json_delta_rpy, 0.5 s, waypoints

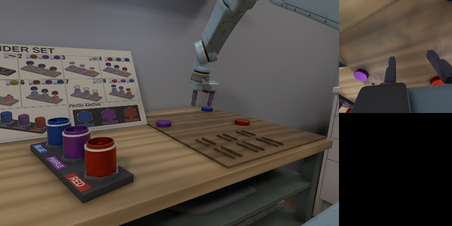R 737 -95 67, 22 2 -98, -15 -99 -6, 61. Base. Camera 73 430 206, 83 -51 -21, -52 -85 2

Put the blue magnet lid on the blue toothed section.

{"arm": {"position": {"x": 65.5, "y": -116.5, "z": -12.4}, "rotation": {"roll": -3.9, "pitch": -3.3, "yaw": 14.4}}}
